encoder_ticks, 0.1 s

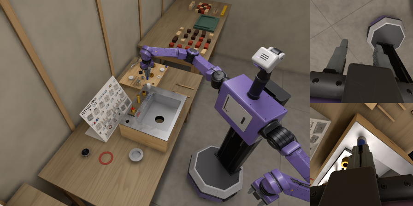R joints 76 92 117 79 41 128 -147, 402 -640 289, -1 -1 -100, -100 4 1, 7. L joints 154 101 52 128 -14 -157 101, 340 399 327, 0 0 -100, 0 -100 0, 51. Torso joints 764. Base. Camera 884 439 1323, -30 -58 -76, -89 45 0
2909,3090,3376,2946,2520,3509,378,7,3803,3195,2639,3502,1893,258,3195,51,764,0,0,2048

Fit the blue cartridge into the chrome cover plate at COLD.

2941,2998,3386,2958,2457,3574,347,0,3803,3196,2640,3502,1894,257,3196,51,764,0,0,2048
